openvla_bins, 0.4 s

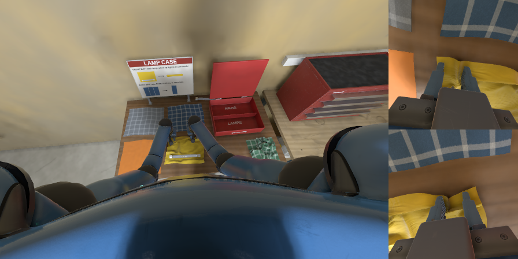R -2 55 977, -1 46 89, 100 -8 5, 34. L -171 71 970, 0 46 89, 99 -10 5, 34. Base. Head -6 63. Camera 920, 0 -46 -89

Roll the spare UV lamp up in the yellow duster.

128 121 114 128 127 126 92 125 121 113 128 129 130 93 128 128 128 128 128
